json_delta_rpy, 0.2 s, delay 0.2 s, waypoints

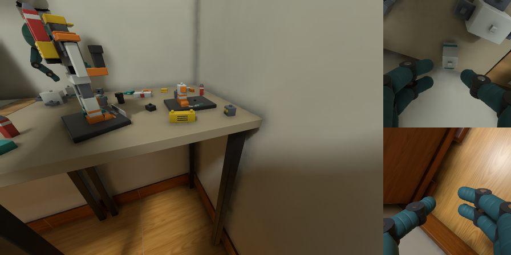R -127 -243 275, -62 -1 -78, 52 74 -42, 25, tips 0 -22 145, 12 21 147, -12 21 147. L 672 410 856, 26 22 -94, -64 77 0, 31, tips 0 25 145, 12 -24 146, -12 -24 147. Base. Head -3 29. Camera 184 -4 917, 87 -4 -49, -4 -100 0

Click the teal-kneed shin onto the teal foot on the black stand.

{"right": {"position": {"x": -0.1, "y": -0.2, "z": -0.2}, "thumb": {"thumb_x": 0.0, "thumb_y": 0.5, "thumb_z": 0.4}, "index": {"index_x": 0.0, "index_y": 0.0, "index_z": 0.4}, "middle": {"middle_x": 0.0, "middle_y": 0.0, "middle_z": 0.4}}, "left": {"position": {"x": 2.5, "y": 9.9, "z": -1.0}, "rotation": {"roll": 0.1, "pitch": -0.1, "yaw": 0.0}, "thumb": {"thumb_x": 0.0, "thumb_y": -0.3, "thumb_z": 0.1}, "index": {"index_x": 0.0, "index_y": 0.5, "index_z": -0.1}, "middle": {"middle_x": 0.0, "middle_y": 0.2, "middle_z": -0.1}}, "base": {"forward": -0.1, "left": 0.1, "turn_left": 0.0}}
